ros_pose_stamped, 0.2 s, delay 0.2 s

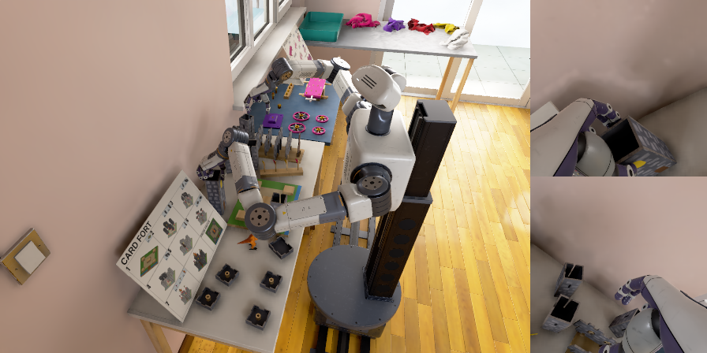R 504 -342 272, 0 1 -100, 99 -12 0, 69, tips 15 5 125, 24 89 126, 7 89 125, -10 41 66, -22 39 59. L 629 19 179, 0 0 -100, -100 -4 0, 56, tips 15 -11 124, 24 -83 126, 6 -81 125, -10 -40 66, -21 -39 60. Base. Camera 276 1000 1060, 11 -75 -65, -99 -13 -2
right_pose: {position: {x: 0.5040, y: -0.3422, z: 0.2717}, orientation: {x: -0.748, y: -0.664, z: -0.001, w: 0.003}}
right_gripper: {position: 0.0689}
right_thumb: {thumb_x: 0.0147, thumb_y: 0.0051, thumb_z: 0.1245}
right_index: {index_x: 0.0237, index_y: 0.0888, index_z: 0.1255}
right_middle: {middle_x: 0.0068, middle_y: 0.0891, middle_z: 0.1253}
right_ring: {ring_x: -0.0099, ring_y: 0.0407, ring_z: 0.0656}
right_little: {little_x: -0.0215, little_y: 0.0394, little_z: 0.0594}
left_pose: {position: {x: 0.6291, y: 0.0187, z: 0.1786}, orientation: {x: -0.720, y: 0.694, z: 0.001, w: 0.000}}
left_gripper: {position: 0.0555}
left_thumb: {thumb_x: 0.0153, thumb_y: -0.0114, thumb_z: 0.1245}
left_index: {index_x: 0.0236, index_y: -0.0826, index_z: 0.1256}
left_middle: {middle_x: 0.0060, middle_y: -0.0811, middle_z: 0.1254}
left_ring: {ring_x: -0.0097, ring_y: -0.0405, ring_z: 0.0665}
left_little: {little_x: -0.0209, little_y: -0.0394, little_z: 0.0598}
base: {forward: 0.0000, left: 0.0000, turn_left: 0.000}

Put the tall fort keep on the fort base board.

right_pose: {position: {x: 0.5040, y: -0.3420, z: 0.2716}, orientation: {x: -0.748, y: -0.664, z: -0.001, w: 0.003}}
right_gripper: {position: 0.0692}
right_thumb: {thumb_x: 0.0148, thumb_y: 0.0055, thumb_z: 0.1245}
right_index: {index_x: 0.0236, index_y: 0.0890, index_z: 0.1255}
right_middle: {middle_x: 0.0068, middle_y: 0.0893, middle_z: 0.1253}
right_ring: {ring_x: -0.0100, ring_y: 0.0406, ring_z: 0.0650}
right_little: {little_x: -0.0214, little_y: 0.0396, little_z: 0.0591}
left_pose: {position: {x: 0.6291, y: 0.0186, z: 0.1762}, orientation: {x: -0.720, y: 0.694, z: 0.001, w: 0.000}}
left_gripper: {position: 0.0365}
left_thumb: {thumb_x: 0.0152, thumb_y: -0.0179, thumb_z: 0.1236}
left_index: {index_x: 0.0237, index_y: -0.0773, index_z: 0.1247}
left_middle: {middle_x: 0.0062, middle_y: -0.0765, middle_z: 0.1246}
left_ring: {ring_x: -0.0102, ring_y: -0.0405, ring_z: 0.0662}
left_little: {little_x: -0.0209, little_y: -0.0394, little_z: 0.0588}
